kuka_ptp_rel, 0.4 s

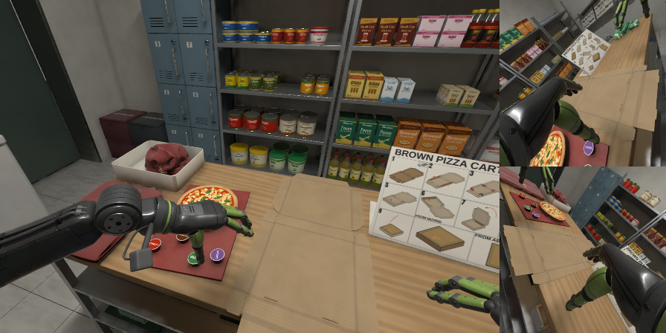R joints 4 75 -2 135 82 -45 -1, 392 -210 196, 24 24 -94, 66 67 34, 96, tips 15 -12 123, 21 106 124, 4 106 125, -13 107 122, -28 104 102. L joints 2 75 1 135 82 -45 -1, 393 213 200, 25 -24 -94, -67 66 -35, 96, tips 15 12 123, 21 -106 124, 4 -106 125, -13 -107 122, -28 -104 102. Torso joints 431. Base. Head 23 31. Camera 107 35 602, 78 33 -52, 39 -92 0

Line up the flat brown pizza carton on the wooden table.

R: PTP_REL {A1 -1.88, A2 0.53, A3 1.80, A4 0.66, A5 0.02, A6 0.51, A7 0.29}
L: PTP_REL {A1 -1.27, A2 0.24, A3 1.34, A4 0.70, A5 -0.24, A6 0.17, A7 0.48}
SET_base({forward 46.2, left 11.0, turn_left 5.44})
